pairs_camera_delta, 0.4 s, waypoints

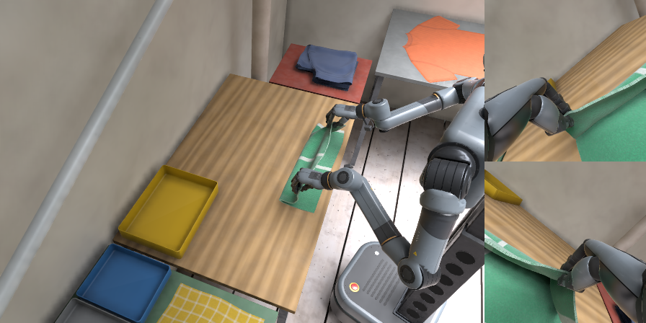R 383 -160 1654, -38 48 79, -85 -53 -8, 0, tips 17 37 124, 24 51 125, 6 49 125, -13 48 121. L 216 93 1434, -29 52 80, 84 53 -4, 1, tips 17 -32 124, 24 -48 124, 6 -49 125, -13 -48 121. Base. Camera 1234, 0 -66 -75

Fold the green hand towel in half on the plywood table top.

R: position x=+14 y=+3 z=+2 rotation rx=+2.5 ry=-6.3 rz=-1.2 thumb thumb_x=+4 thumb_y=+31 thumb_z=-14 index index_x=-2 index_y=-19 index_z=-9 middle middle_x=+0 middle_y=-8 middle_z=-4 ring ring_x=+0 ring_y=+0 ring_z=+0 | L: position x=+15 y=+5 z=+0 rotation rx=+1.8 ry=-3.0 rz=+2.0 grip=-1 thumb thumb_x=+3 thumb_y=-30 thumb_z=-12 index index_x=-1 index_y=+16 index_z=-7 middle middle_x=+0 middle_y=+9 middle_z=-5 ring ring_x=-1 ring_y=+0 ring_z=+0 | base forward=+0 left=+0 turn_left=+0.0
